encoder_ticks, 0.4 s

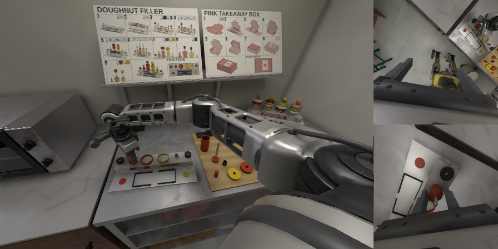R joints 78 19 -86 73 -101 87 135, 517 -77 68, 0 0 -100, 99 17 0, 38. L joints 160 39 -120 94 -38 107 -131, 330 200 468, 0 0 -100, 0 -100 0, 110. Torso joints 438. Base. Head -38 36. Camera 109 -53 487, 64 -49 -59, -61 -79 0
2939,2261,1070,2880,902,3038,3579,38,3869,2488,688,3113,1617,3268,554,110,438,0,0,2048,1621,2458

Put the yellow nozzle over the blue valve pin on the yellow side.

2996,2305,1100,2939,945,3101,3536,38,3869,2488,688,3113,1617,3268,555,110,438,0,0,2048,1622,2457
